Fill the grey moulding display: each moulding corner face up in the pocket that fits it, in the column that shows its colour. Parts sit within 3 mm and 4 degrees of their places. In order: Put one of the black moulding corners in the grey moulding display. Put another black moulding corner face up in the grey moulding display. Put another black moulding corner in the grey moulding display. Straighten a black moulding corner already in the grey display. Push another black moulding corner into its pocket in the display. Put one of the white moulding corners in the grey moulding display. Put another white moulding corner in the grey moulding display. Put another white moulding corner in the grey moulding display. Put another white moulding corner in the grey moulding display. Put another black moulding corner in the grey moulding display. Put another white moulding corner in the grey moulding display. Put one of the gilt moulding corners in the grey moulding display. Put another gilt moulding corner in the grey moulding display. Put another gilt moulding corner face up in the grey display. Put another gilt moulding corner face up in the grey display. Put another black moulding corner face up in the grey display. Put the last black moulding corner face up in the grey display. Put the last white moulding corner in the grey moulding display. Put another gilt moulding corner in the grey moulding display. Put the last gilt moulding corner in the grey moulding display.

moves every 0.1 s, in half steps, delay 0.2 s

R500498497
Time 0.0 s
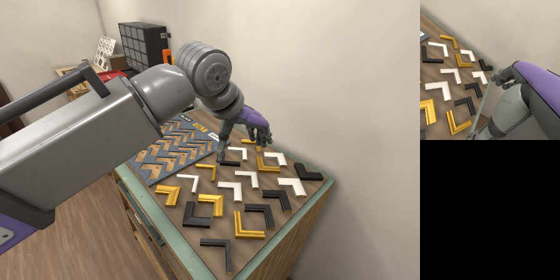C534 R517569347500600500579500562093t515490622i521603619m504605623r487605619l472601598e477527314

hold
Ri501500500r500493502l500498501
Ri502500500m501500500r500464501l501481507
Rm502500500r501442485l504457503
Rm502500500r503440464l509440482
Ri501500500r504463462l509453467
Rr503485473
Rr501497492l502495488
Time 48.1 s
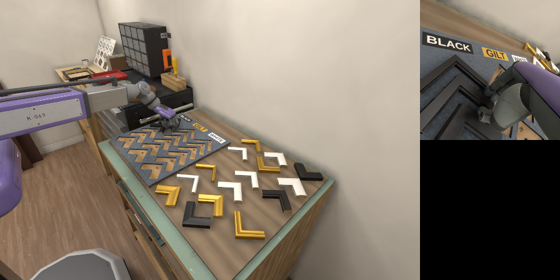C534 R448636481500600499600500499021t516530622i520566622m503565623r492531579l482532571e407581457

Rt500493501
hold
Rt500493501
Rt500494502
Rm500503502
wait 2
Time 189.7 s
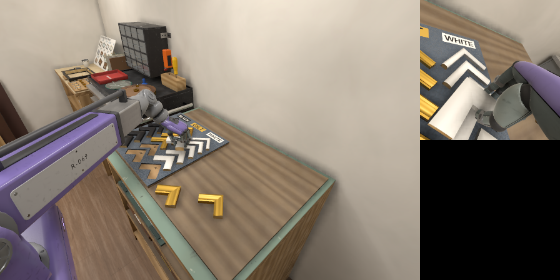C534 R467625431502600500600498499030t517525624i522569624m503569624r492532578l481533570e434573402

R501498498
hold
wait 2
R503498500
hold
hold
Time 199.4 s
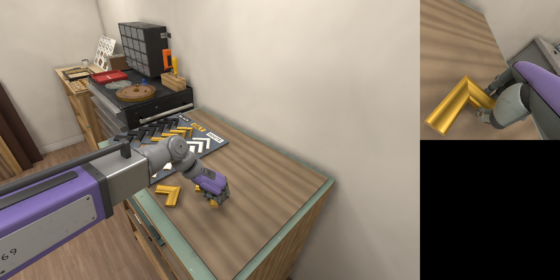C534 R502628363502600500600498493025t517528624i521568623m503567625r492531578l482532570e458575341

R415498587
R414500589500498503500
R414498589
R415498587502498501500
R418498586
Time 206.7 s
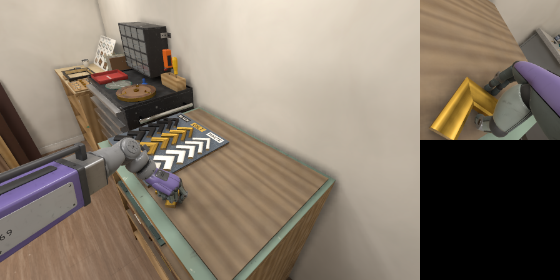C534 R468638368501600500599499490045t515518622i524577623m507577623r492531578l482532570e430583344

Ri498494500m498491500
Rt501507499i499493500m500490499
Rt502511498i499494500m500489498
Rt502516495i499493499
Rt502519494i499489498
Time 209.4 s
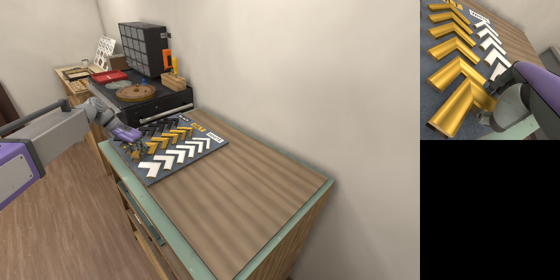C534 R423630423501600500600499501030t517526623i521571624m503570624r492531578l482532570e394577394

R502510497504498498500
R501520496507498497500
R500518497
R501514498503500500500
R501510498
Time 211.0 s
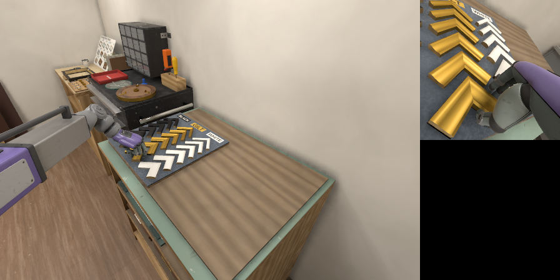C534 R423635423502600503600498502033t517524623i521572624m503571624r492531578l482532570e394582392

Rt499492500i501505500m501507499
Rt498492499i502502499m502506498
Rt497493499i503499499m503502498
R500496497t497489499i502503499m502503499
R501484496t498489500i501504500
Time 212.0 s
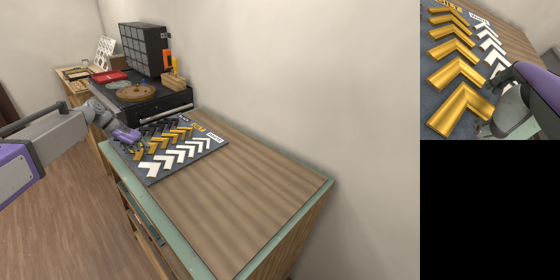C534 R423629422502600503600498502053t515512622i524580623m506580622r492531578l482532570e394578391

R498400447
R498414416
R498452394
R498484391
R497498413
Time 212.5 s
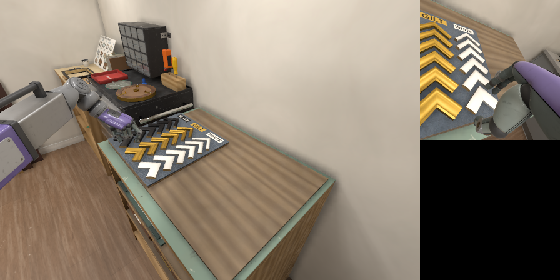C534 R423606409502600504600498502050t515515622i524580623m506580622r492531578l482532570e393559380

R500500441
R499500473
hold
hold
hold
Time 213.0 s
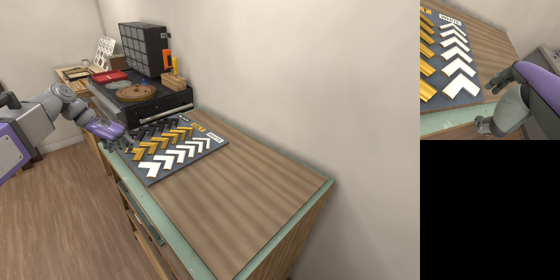C534 R422606393502600504600498502050t515515622i524580623m506580622r492531578l482532570e393557361

R502498497
hold
hold
hold
hold
hold
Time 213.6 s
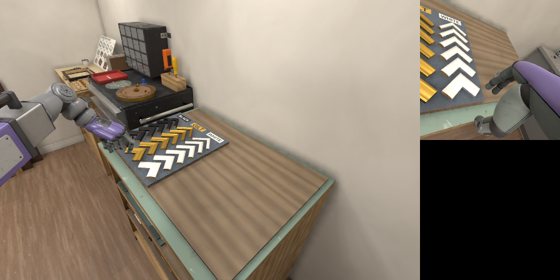C534 R422606393502600503600498502050t515515622i524580623m506580622r492531578l482532570e393557361

hold
hold
hold
hold
hold
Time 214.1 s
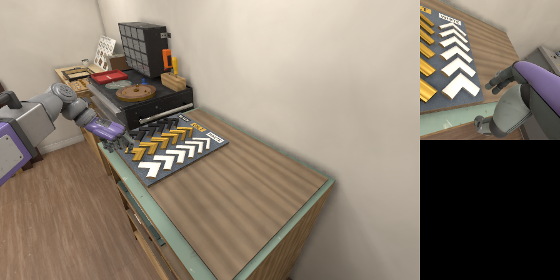C534 R422606393502600503600498502050t515515622i524580623m506580622r492531578l482532570e393557361

done
